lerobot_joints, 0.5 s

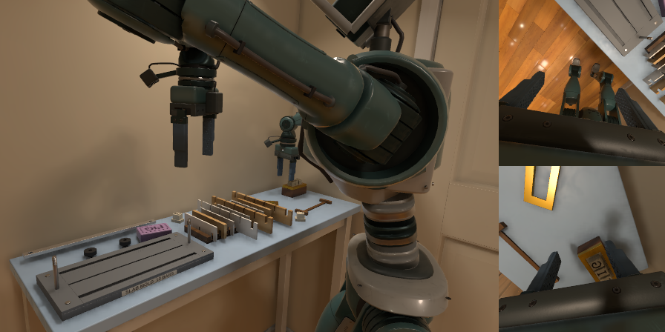R joints 55 104 -79 93 97 -67 -56, 272 -610 96, 0 0 -100, 70 -71 0, 70. L joints 120 43 -98 123 -65 89 -102, 340 137 300, 0 0 -100, 0 -100 0, 110. Torso joints 459. Base. Camera 97 696 414, 24 -95 -21, -97 -25 4
{"right_j1.pos": 54.8, "right_j2.pos": 104.3, "right_j3.pos": -78.7, "right_j4.pos": 93.4, "right_j5.pos": 97.3, "right_j6.pos": -66.7, "right_j7.pos": -55.9, "right_grip.pos": 63, "left_j1.pos": 120.4, "left_j2.pos": 43.4, "left_j3.pos": -97.9, "left_j4.pos": 122.7, "left_j5.pos": -64.6, "left_j6.pos": 89.2, "left_j7.pos": -102.2, "left_grip.pos": 100, "t1.pos": 458.6, "forward.pos": 0.0, "left.pos": 0.0, "turn_left.pos": 0.0}

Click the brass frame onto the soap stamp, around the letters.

{"right_j1.pos": 53.4, "right_j2.pos": 97.9, "right_j3.pos": -73.5, "right_j4.pos": 105.0, "right_j5.pos": 89.4, "right_j6.pos": -69.5, "right_j7.pos": -14.0, "right_grip.pos": 63, "left_j1.pos": 120.4, "left_j2.pos": 43.4, "left_j3.pos": -97.9, "left_j4.pos": 122.7, "left_j5.pos": -64.6, "left_j6.pos": 89.2, "left_j7.pos": -102.2, "left_grip.pos": 100, "t1.pos": 458.6, "forward.pos": 0.0, "left.pos": 0.0, "turn_left.pos": 0.0}
